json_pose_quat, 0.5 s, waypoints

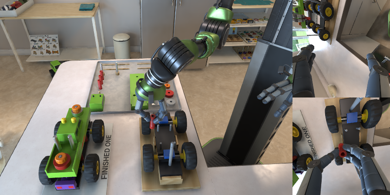R 640 -88 1083, -4 2 -100, -79 61 5, 6, tips 0 -12 145, 12 12 147, -12 11 146. L 298 141 1100, 65 -24 -72, -68 25 -69, 126, tips 0 75 145, 12 -74 147, -12 -74 147. Base. Camera 965 287 1567, -49 -61 -63, -78 63 0
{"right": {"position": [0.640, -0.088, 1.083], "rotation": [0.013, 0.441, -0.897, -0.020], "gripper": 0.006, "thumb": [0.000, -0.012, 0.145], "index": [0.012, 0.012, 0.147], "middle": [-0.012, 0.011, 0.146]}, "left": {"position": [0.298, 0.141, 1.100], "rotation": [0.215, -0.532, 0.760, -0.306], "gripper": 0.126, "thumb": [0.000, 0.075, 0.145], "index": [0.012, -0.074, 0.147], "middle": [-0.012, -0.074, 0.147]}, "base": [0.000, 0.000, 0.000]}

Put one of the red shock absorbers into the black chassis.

{"right": {"position": [0.641, -0.035, 1.058], "rotation": [0.015, 0.460, -0.888, -0.020], "gripper": 0.000, "thumb": [0.000, -0.004, 0.142], "index": [0.012, 0.004, 0.144], "middle": [-0.012, 0.005, 0.144]}, "left": {"position": [0.298, 0.142, 1.100]}, "base": [0.000, 0.000, -0.001]}
